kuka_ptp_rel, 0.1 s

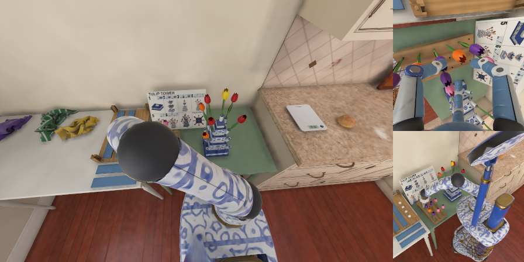R joints -81 35 -31 106 -9 32 99, 413 367 242, 42 -6 -91, 73 -57 37, 51, tips 0 -33 147, 29 17 147, -29 17 146. Torso joints 593. Base. Camera 12 147 866, 57 -4 -82, -7 -100 0

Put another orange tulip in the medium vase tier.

GRIP(50.9)
